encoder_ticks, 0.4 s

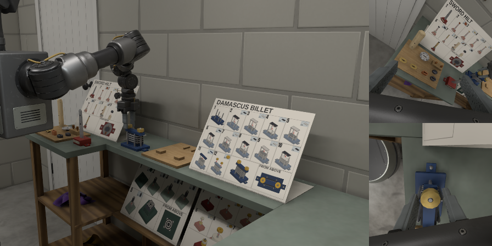R joints 108 8 -122 82 -63 22 -110, 583 -115 918, 0 0 -100, 100 7 0, 41. L joints 34 147 -40 144 -5 12 -32, 351 427 1175, 73 -23 -64, 2 -93 36, 110. Torso joints 697. Base. Camera -618 -1226 1306, 81 54 -23, 56 -83 1
3279,2140,659,2985,1328,2293,797,41,2429,3716,1589,3684,1991,2188,1681,110,697,0,0,2048

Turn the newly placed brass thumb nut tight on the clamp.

3316,2121,579,3003,1414,2332,355,41,2429,3716,1589,3684,1991,2188,1681,110,697,0,0,2048
